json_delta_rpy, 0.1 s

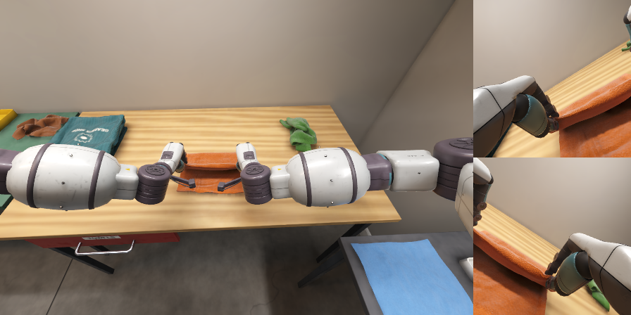R 647 -24 906, 42 2 -91, 91 4 42, 0, tips 20 42 154, 31 63 155, 3 62 155. L 648 212 908, 42 1 -91, -91 -6 -42, 0, tips 21 -45 154, 30 -64 155, 6 -64 154. Base. Head 0 49. Camera 159 0 1497, 66 0 -75, 0 -100 0

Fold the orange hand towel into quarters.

{"right": {"position": {"x": -4.2, "y": -0.1, "z": -10.5}, "rotation": {"roll": 0.0, "pitch": -0.9, "yaw": 0.0}, "thumb": {"thumb_x": 0.0, "thumb_y": 1.0, "thumb_z": -0.5}}, "left": {"position": {"x": -4.0, "y": 0.0, "z": -10.0}, "rotation": {"roll": 0.2, "pitch": -0.8, "yaw": 0.0}}}
